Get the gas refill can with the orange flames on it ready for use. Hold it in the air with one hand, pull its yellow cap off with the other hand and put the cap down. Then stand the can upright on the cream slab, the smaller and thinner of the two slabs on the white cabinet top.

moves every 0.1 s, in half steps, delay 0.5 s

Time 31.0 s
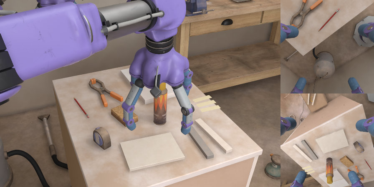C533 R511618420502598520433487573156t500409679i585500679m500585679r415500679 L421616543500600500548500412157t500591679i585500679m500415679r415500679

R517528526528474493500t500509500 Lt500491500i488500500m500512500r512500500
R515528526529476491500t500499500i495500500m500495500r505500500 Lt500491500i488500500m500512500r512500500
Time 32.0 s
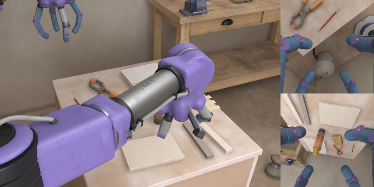C533 R519632435495577564406474524110t500432679i561500678m500561678r439500678 L421616543500600500548500412093t500561679i551500679m500449679r449500679

R503538525532490483500 Lt500488497i489500496m500511496r511500496
R503540523531492481500 Lt500500502i509500503m500491503r491500503
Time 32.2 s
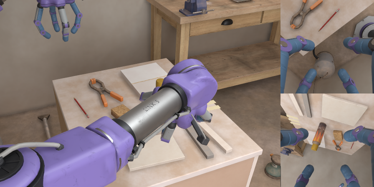C533 R520635437493570571404476514112t500433679i565500679m500565679r435500679 L421616543500600500548500412082t500554679i548500679m500452679r452500679

R503542525531492479500
R503544525530496477500 Li510500503m500490503r490500503
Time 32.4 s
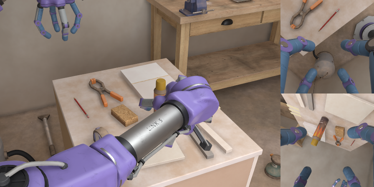C533 R520639440492561579402480505118t500431679i569500679m500569679r431500679 L421616543500600500548500412075t500551678i544500678m500456678r456500678

R500546528529498476500
R498548529528500474500
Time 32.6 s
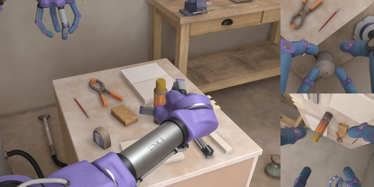C533 R520642443492552585401486499119t500431679i569500679m500569679r431500679 L421616543500600500548500412065t500546677i539500677m500461677r461500677

R499550535526502473500
R496554540523504472500
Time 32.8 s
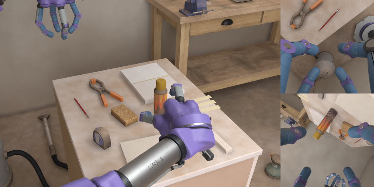C533 R520646445493543590400494495119t500431679i569500679m500569679r431500679 L421616543500600500548500412069t500546678i543500678m500457678r457500678

R493552548520506469500
R490554556517506467500
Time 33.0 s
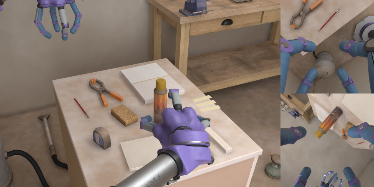C533 R520650448495534594400504493119t500430679i569500679m500569679r431500679 L421616543500600500548500412074t500547679i547500679m500453679r453500679

R487550570512506465500
R484546579508508465500
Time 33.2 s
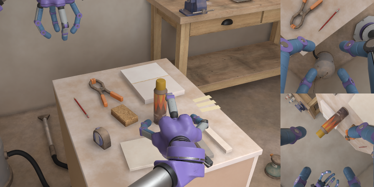C533 R520655452498525597401514494119t500430679i569500679m500569679r431500679 L421616543500600500548500412075t500547679i547500679m500453679r453500679

R481538589502508462500
R480530596499506464500
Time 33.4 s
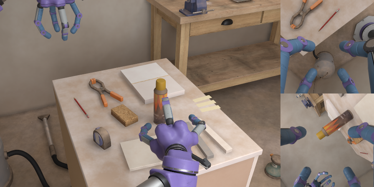C533 R520661457502517599403526498119t500430679i569500679m500569679r431500679 L421616543500600500548500412075t500547679i547500679m500453679r453500679

R482520591498506467500
R486510579495504472500
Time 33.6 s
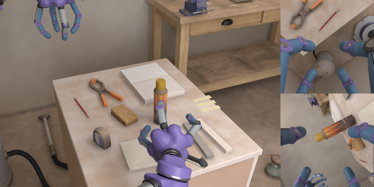C533 R519666464505511599407538501119t500430679i569500679m500569679r431500679 L421616543500600500548500412075t500547679i547500679m500453679r453500679

R491504559494504479500
R493500543496502484500
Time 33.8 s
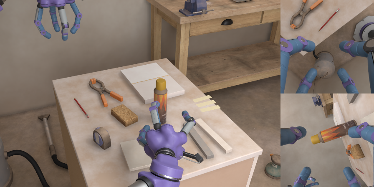C533 R517670473509509599414550504119t500430679i569500679m500569679r431500679 L421616543500600500548500412075t500547679i547500679m500453679r453500679

R495500526
R497500510499500498500
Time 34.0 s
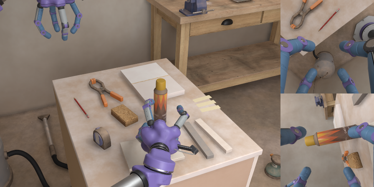C533 R515672484512508599421561505119t500430679i569500679m500569679r431500679 L421616543500600500548500412075t500547679i547500679m500453679r453500679

hold
hold
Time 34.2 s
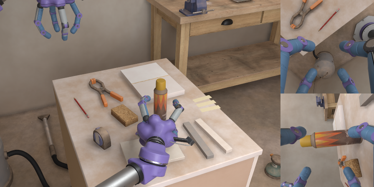C533 R514673490514508599427568505119t500430679i569500679m500569679r431500679 L421616543500600500548500412075t500547679i547500679m500453679r453500679

hold
R503506518t500505500i495500500m500495500r505500500
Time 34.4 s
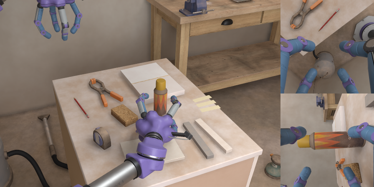C533 R513673493515508599429570504119t500430679i569500679m500569679r431500679 L421616543500600500548500412075t500547679i547500679m500453679r453500679

R505512539
R505516556t500505500i495500500m500495500r505500500
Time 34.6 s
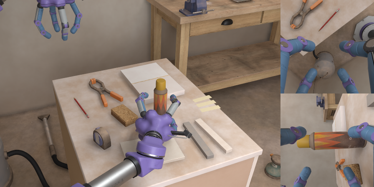C533 R513673494515509599429570504119t500430679i569500679m500569679r431500679 L421616543500600500548500412075t500547679i547500679m500453679r453500679

R506514560t500505500i495500500m500495500r505500500
R506510554t500505500i495500500m500495500r505500500
R505506541t500505500i495500500m500495500r505500500
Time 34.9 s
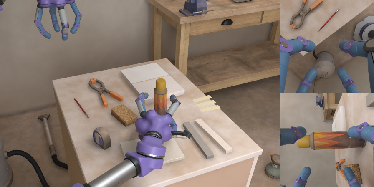C533 R513673494515509599429570504119t500431679i569500679m500569679r431500679 L421616543500600500548500412075t500547679i547500679m500453679r453500679

R504504526t500505500i495500500m500495500r505500500
R502500516t500505500i494500500m500494500r506500500
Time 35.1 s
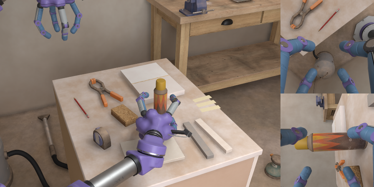C533 R514674499514508599429570504111t500435679i566500679m500565679r434500679 L421616543500600500548500412075t500547679i547500679m500453679r453500679

R501500508t500505500i494500500m500494500r506500500
Rt500505500i494500500m500494500r506500500
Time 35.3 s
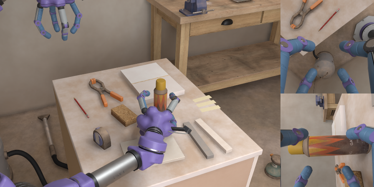C533 R515676505514508599429570504107t500437679i563500679m500563679r437500679 L421616543500600500548500412075t500547679i547500679m500453679r453500679

Rt500505500i494500500m500494500r506500500
Rt500505500i494500500m500494500r506500500
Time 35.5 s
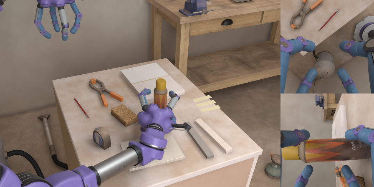C533 R515676509514508599429570504101t500440679i560500679m500560679r440500679 L421616543500600500548500412075t500547679i547500679m500453679r453500679

Rt500505500i494500500m500494500r506500500
Rt500505500i494500500m500494500r506500500
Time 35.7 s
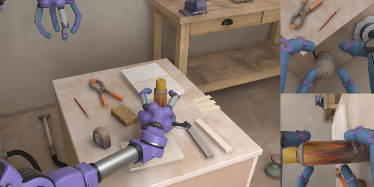C533 R515676511514508599429570504095t500443679i557500679m500557679r443500679 L421616543500600500548500412075t500547679i547500679m500453679r453500679

Rt500505500i499500500m500494500r506500500
Rt500501499i497500499m500498499r502500499
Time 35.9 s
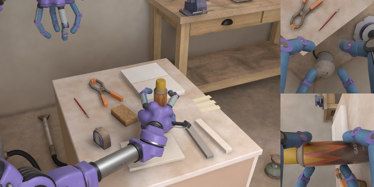C533 R515676511514508599429570504088t500446679i554500679m500554679r446500679 L421616543500600500548500412075t500547679i547500679m500453679r453500679

Rt500505498i492501497m500493497r507500497
Rt500509496i485501495m501488495r513499495
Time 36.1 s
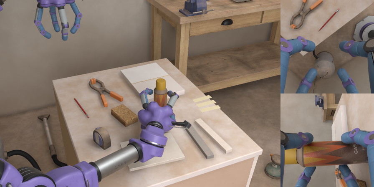C533 R515676511515509599429570504082t500449679i551500679m500550679r450500679 L421616543500600500548500412075t500547679i547500679m500453679r453500679

Rt500511497i483501495m501485495r516499495
R499492503 L502500499
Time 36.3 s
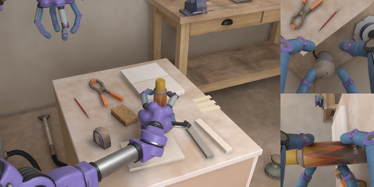C533 R515676511515509599429570504076t500451679i549500680m500547680r452500680 L421616543500600500548500412075t500547679i547500679m500453679r453500679

R497478503i486502496m502487496r514497496 L508502499499502496500
R488464507i488504496m503487496r513495496 L514506499499504492500
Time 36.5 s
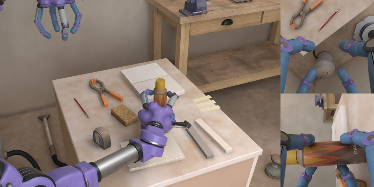C533 R515676511515509599429570504076t500452679i549499679m499547679r452501679 L421616543500600500548500412075t500547679i547500679m500453679r453500679

R475454512499496498500m504488496r513493496 L521508498498506490500
R455450522501488497500i489505496r513492496 L527510498497506488500
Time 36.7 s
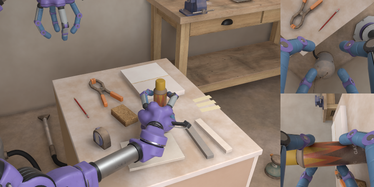C533 R515676511515509599429570504073t500453678i546499678m499545678r454502678 L421616543500600500548500412075t500547679i547500679m500453679r453500679

R438452533502476495500 L533510498499508486500
R425462538502468495500i489506496m505489496r513491495 L536512499500510483500
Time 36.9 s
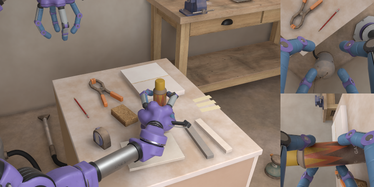C533 R515675511515509599429570504069t500455678i544497678m498544678r456504678 L422616543501600500547499412075t500547679i547500679m500453679r453500679

R422468542502466495500 L538514498497510482500
R418476543502464495500i489507496r513490495 L537514496497508482500
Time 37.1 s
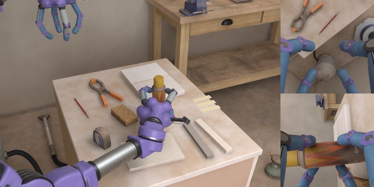C533 R513670512514509599429571503069t500455678i544497678m498543678r456504678 L424617543504600499545497411075t500547679i547500679m500453679r453500679

R416482544502464495500 L537512496497508482500
R416484544500464496500 L540514497499510481500
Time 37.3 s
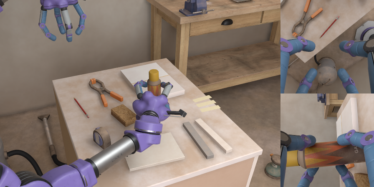C533 R506665516506508599430572498069t500455678i544497678m498543678r455503678 L428618542509600498543494410075t500547679i547500679m500453679r453500679

R415488546500464496500i489508496m506489497r513489496 L538514498499510481500
R415490546502464493500 L538514498499508481500
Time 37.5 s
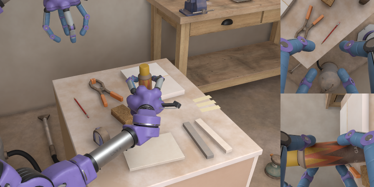C533 R497662520495508600433573491069t500454678i544497678m498543678r456503678 L432620542515599497539491408075t500547679i547500679m500453679r453500679

R415494546502466493500 L537512496499508481500
R420494542500468496500 L533512498497508482500
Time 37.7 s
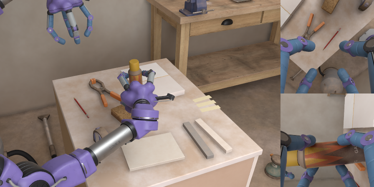C533 R488660524482507598436575483069t500454678i544498678m498543678r455503678 L436621541521598495535488407075t500547679i547500679m500453679r453500679

R430496536501472497500i489509496m508489496 L527510498499506486500
R448496527501478497500 L522508500499506487500
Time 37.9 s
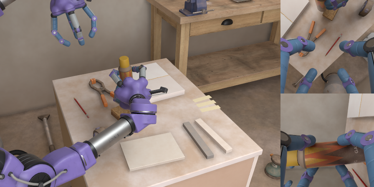C533 R479659529470508595440576475069t500454678i544498678m498543678r455503678 L440623541527596494531485406075t500547679i547500679m500453679r453500679

R462498519501484497500 L516506498501504491500
R477498513499490498500 L511504500500502494500
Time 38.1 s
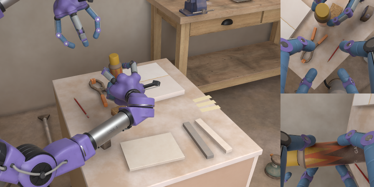C533 R469658534460508591445578469069t500454678i544498678m498543678r455502678 L445624541533594492527483405075t500547679i547500679m500453679r453500679

R491500506499494498500
L500500500
